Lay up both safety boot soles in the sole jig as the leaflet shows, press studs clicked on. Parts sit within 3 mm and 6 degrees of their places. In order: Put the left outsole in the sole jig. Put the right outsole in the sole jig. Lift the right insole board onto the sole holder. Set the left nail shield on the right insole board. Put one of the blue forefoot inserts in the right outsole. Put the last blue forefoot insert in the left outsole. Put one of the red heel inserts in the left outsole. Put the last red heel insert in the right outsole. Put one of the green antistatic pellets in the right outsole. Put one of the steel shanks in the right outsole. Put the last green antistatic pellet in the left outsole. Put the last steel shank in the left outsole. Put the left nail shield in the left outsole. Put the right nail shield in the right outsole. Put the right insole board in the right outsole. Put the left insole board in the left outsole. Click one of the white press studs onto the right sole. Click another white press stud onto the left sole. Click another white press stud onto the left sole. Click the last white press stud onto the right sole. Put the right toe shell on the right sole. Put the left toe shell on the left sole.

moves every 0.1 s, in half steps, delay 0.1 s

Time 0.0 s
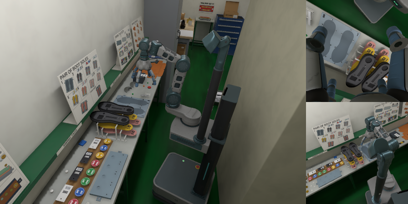C534 R488665563500600500453500411161t500407658i593500658m500593658r407500658e555626554

hold
B505500500
B517500500
B532500500
B545500500
B553500500
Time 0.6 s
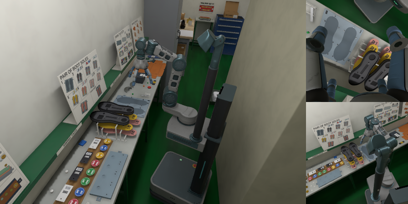C534 R477665569500600500453500412161t500407658i593500658m500593658r407500658e544626560

B554500501
B548500501
B538500500
B524500500
B509500501
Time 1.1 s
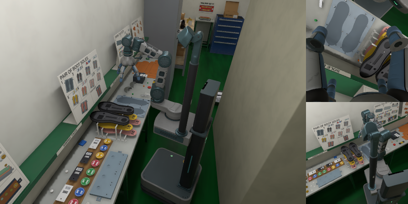C534 R457666580500600500454500411161t500407658i593500658m500593658r407500658e524626571

B501500504
B499500510
B499500517
B500500524
B500500529
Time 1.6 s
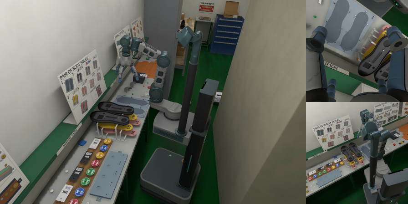C534 R456665574500600500458500409161t500407658i593500658m500593658r407500658e522626569

B500500535
R500500498 B500500540
B500500545
B500500550
B500500555
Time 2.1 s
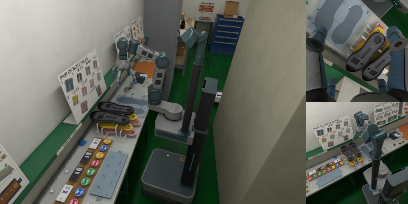C534 R452665557500600500472500404161t500407658i593500658m500593658r407500658e519626562

B500500560
B500500564
B500500568
R500500498 B500500571
B500500574
